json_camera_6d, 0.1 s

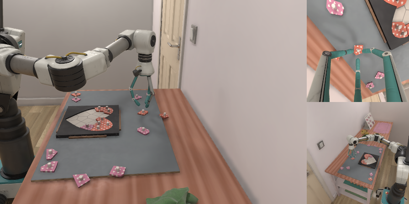R -44 7 1117, -4 91 42, -57 -36 74, 33, tips 0 -23 200, 20 11 199, -19 11 199. Base. Camera 535, 4 -91 -42
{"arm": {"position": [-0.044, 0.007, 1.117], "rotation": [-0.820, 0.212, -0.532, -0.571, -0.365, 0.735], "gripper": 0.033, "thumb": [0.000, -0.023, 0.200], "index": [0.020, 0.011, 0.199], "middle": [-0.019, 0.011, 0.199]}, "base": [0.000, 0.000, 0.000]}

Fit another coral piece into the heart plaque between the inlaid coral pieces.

{"arm": {"position": [-0.046, 0.027, 1.127], "rotation": [-0.820, 0.211, -0.531, -0.571, -0.364, 0.736], "gripper": 0.027, "thumb": [0.000, -0.020, 0.200], "index": [0.018, 0.010, 0.199], "middle": [-0.017, 0.010, 0.199]}, "base": [0.000, 0.000, 0.000]}
